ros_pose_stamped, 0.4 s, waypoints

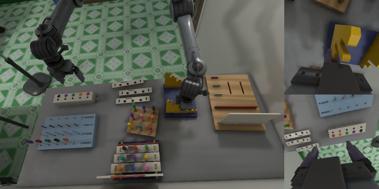R 259 -251 253, 0 0 -100, 0 -100 0, 94. L 383 297 92, 0 -1 -100, -100 5 0, 6. Base. Camera 684 143 838, -47 -7 -88, 3 99 -10
right_pose: {position: {x: 0.2592, y: -0.2507, z: 0.2531}, orientation: {x: 1.000, y: 0.001, z: 0.001, w: 0.002}}
right_gripper: {position: 0.0940}
left_pose: {position: {x: 0.3828, y: 0.2970, z: 0.0920}, orientation: {x: 0.687, y: -0.726, z: 0.005, w: 0.001}}
left_gripper: {position: 0.0057}
base: {forward: 0.0000, left: 0.0000, turn_left: 0.000}

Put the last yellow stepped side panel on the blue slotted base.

right_pose: {position: {x: 0.2594, y: -0.2507, z: 0.2532}, orientation: {x: 1.000, y: 0.001, z: 0.001, w: 0.002}}
left_pose: {position: {x: 0.3832, y: 0.2973, z: 0.0850}, orientation: {x: 0.687, y: -0.726, z: 0.004, w: 0.002}}
left_gripper: {position: 0.0257}
base: {forward: -0.0002, left: 0.0000, turn_left: 0.000}
